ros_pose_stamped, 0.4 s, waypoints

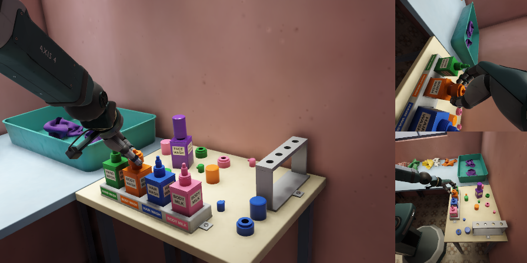R 506 232 921, 49 -23 -84, 43 90 0, 34, tips 15 22 125, 24 72 126, 7 71 125. Base. Camera 7 -395 1269, 71 61 -35, 63 -78 -7
pose: {position: {x: 0.5057, y: 0.2324, z: 0.9209}, orientation: {x: 0.211, y: 0.936, z: -0.061, w: 0.274}}
gripper: {position: 0.0343}
thumb: {thumb_x: 0.0148, thumb_y: 0.0221, thumb_z: 0.1247}
index: {index_x: 0.0235, index_y: 0.0716, index_z: 0.1256}
middle: {middle_x: 0.0066, middle_y: 0.0713, middle_z: 0.1254}
base: {forward: 0.0000, left: 0.0000, turn_left: 0.000}

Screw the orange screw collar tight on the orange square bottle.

pose: {position: {x: 0.5076, y: 0.2316, z: 0.9211}, orientation: {x: 0.373, y: 0.919, z: -0.043, w: 0.124}}
gripper: {position: 0.0166}
thumb: {thumb_x: 0.0159, thumb_y: 0.0320, thumb_z: 0.1229}
index: {index_x: 0.0232, index_y: 0.0666, index_z: 0.1248}
middle: {middle_x: 0.0062, middle_y: 0.0663, middle_z: 0.1242}
base: {forward: -0.0003, left: 0.0000, turn_left: 0.000}
